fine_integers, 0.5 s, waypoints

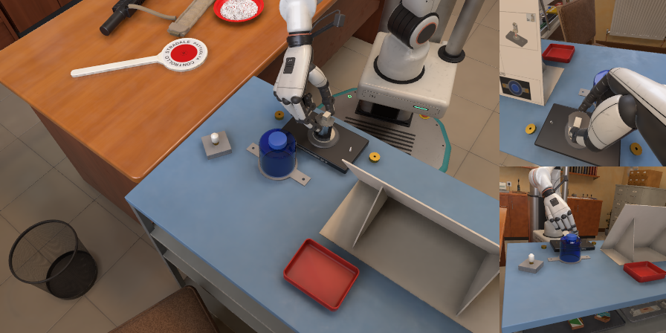R 534 -145 106, 2 56 -83, 94 -29 -17, 20, tips 21 36 176, 22 93 178, 9 61 101, -14 57 90, -30 56 80. Base. Camera 1239 -5 926, -50 -26 -82, -39 92 -5
53412,-14510,10551,-21490,-15085,-4841,2015,2120,3570,17637,2212,9280,17846,939,6149,10062,-1376,5686,8952,-2969,5620,8026,0,0,0

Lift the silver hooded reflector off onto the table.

53476,-14732,15829,-21489,-15084,-4836,547,2227,4514,17469,2331,8256,17623,950,6191,9325,-1367,5807,8294,-2980,5805,7507,1,5,-1
